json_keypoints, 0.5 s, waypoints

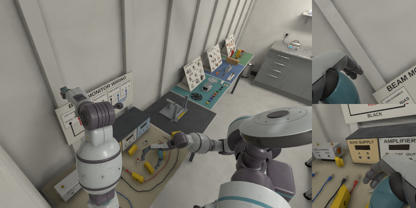R 490 -47 99, 8 66 -75, 99 -11 1, 86, tips 22 7 153, 30 112 154, 6 113 154. L 766 163 610, 51 -16 -85, -81 25 -53, 119, tips 21 14 152, 30 -130 154, 6 -130 154. Base. Camera 269 527 1113, 28 -72 -64, -90 -43 9
{"right": {"points": [481.0, -126.0, 188.7, 437.6, -41.3, 98.5, 542.6, -52.7, 99.2], "thumb": [21.7, 6.9, 153.1], "index": [30.0, 112.4, 154.4], "middle": [5.7, 113.3, 154.4]}, "left": {"points": [705.2, 182.1, 711.3, 709.6, 180.3, 572.7, 822.2, 145.8, 646.5], "thumb": [21.4, 13.5, 151.9], "index": [29.9, -129.6, 153.6], "middle": [5.8, -130.1, 154.5]}, "base": [0.0, 0.0, 0.000]}

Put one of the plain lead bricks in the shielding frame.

{"right": {"points": [507.8, -96.2, 203.5, 454.5, -60.1, 94.8, 528.6, -34.0, 95.6], "thumb": [21.7, 18.3, 153.2], "index": [30.0, 97.4, 154.6], "middle": [5.7, 98.1, 154.5]}, "left": {"points": [704.6, 183.3, 711.3, 708.7, 181.3, 572.7, 821.5, 147.0, 646.2], "thumb": [21.3, 13.5, 151.9]}, "base": [0.1, -0.4, 0.000]}
